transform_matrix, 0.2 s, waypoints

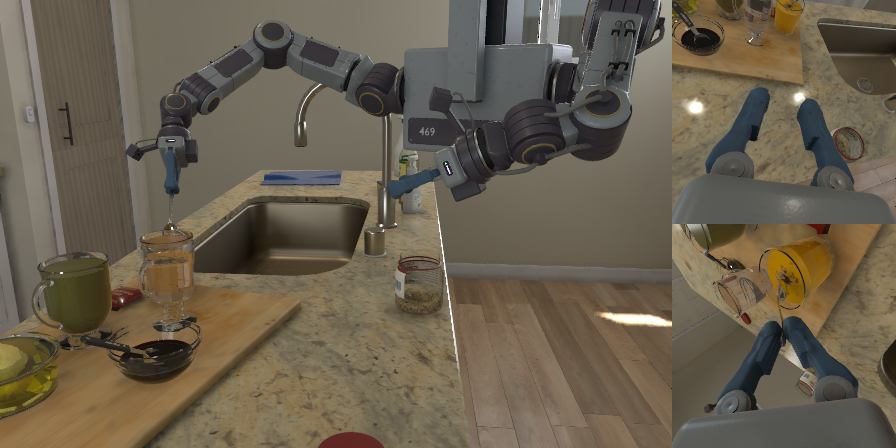R 465 -429 204, 52 46 -72, -54 -48 -69, 1. L 486 79 260, 11 -90 -43, -99 -12 0, 26. Base. Camera 1158 437 409, -79 -56 -26, -57 82 -1
right matrix: 0.664 -0.538 0.520 0.465 -0.748 -0.481 0.458 -0.429 0.004 -0.692 -0.722 0.204; gripper: 0.001
left matrix: 0.052 -0.993 0.109 0.486 -0.424 -0.121 -0.897 0.079 0.904 0.000 -0.427 0.260; gripper: 0.026
base: 0.000 0.000 0.000

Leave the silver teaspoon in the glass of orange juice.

right matrix: 0.665 -0.626 0.407 0.479 -0.747 -0.561 0.356 -0.416 0.006 -0.541 -0.841 0.216; gripper: 0.000
left matrix: 0.052 -0.993 0.109 0.486 -0.425 -0.121 -0.897 0.080 0.904 0.001 -0.428 0.260
